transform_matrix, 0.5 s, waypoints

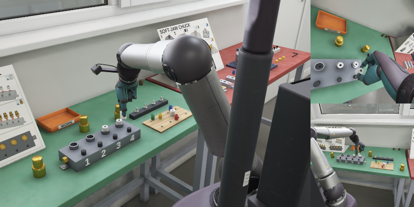R 519 114 113, -18 5 -98, 94 -28 -18, 9, tips 15 29 124, 15 60 125, 7 44 65, -10 42 58, -22 41 53. Base. Camera -397 541 644, 77 -47 -44, -51 -86 2
matrix: 0.285 0.942 -0.175 0.519 0.959 -0.281 0.047 0.114 -0.005 -0.182 -0.983 0.113; gripper: 0.009; thumb: 0.015 0.029 0.124; index: 0.015 0.060 0.125; middle: 0.007 0.044 0.065; ring: -0.010 0.042 0.058; little: -0.022 0.041 0.053
base: 0.000 0.000 0.000

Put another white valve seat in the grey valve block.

matrix: 0.165 0.948 -0.272 0.512 0.986 -0.158 0.045 0.233 0.000 -0.276 -0.961 0.098; gripper: 0.000; thumb: 0.015 0.036 0.122; index: 0.016 0.053 0.124; ring: -0.011 0.042 0.057; little: -0.021 0.041 0.052
